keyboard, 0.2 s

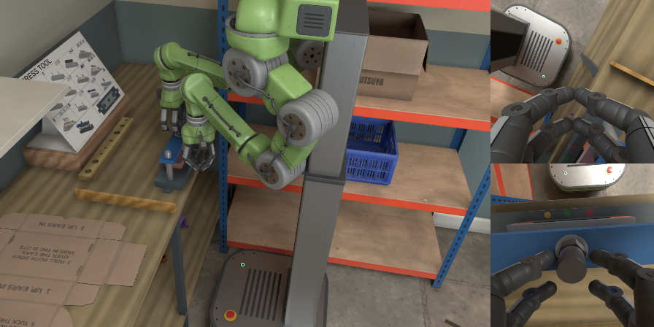R -215 838 1271, 0 100 0, -22 0 -98, 35, tips 19 -25 146, 18 26 147, -18 25 147, -18 -25 147. L -114 823 1047, 0 100 0, -97 0 -24, 0, tips 18 8 145, 18 -5 146, -18 -6 146, -18 7 146. Base. Camera 985, 2 62 79, 100 -3 0

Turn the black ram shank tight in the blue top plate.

R> d1 f1 s8 q24
